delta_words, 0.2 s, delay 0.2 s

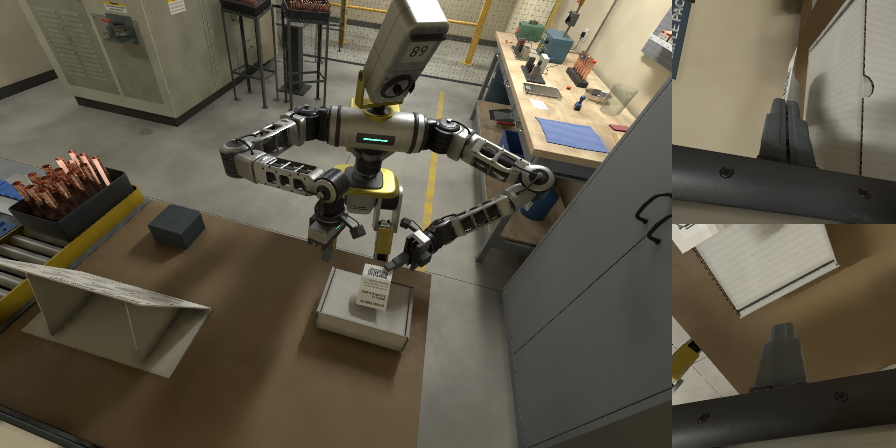R 19 618 510, 0 99 -10, -48 -9 -87, 0. L 189 662 514, -81 12 -57, 9 99 7, 0. Base. Camera 1630, 5 70 71, 100 -7 0

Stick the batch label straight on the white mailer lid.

R right 65 down 13 near 72 tipaway 4 ccw 12 tipleft 1 L left 1 away 1 tipaway 0 close 1 B500500500
